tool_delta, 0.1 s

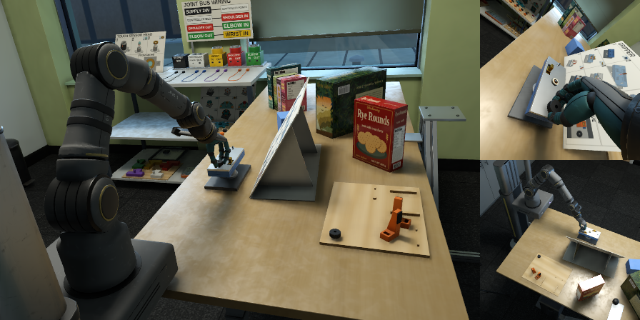R -109 491 1079, -1 100 2, 60 -1 80, 18, tips 12 23 105, 21 54 106, 5 53 105. Base. Camera 586, -4 41 91, 100 9 0

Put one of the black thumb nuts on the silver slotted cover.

R500501499501499505486t502511498i498491498m500497499 B500500500
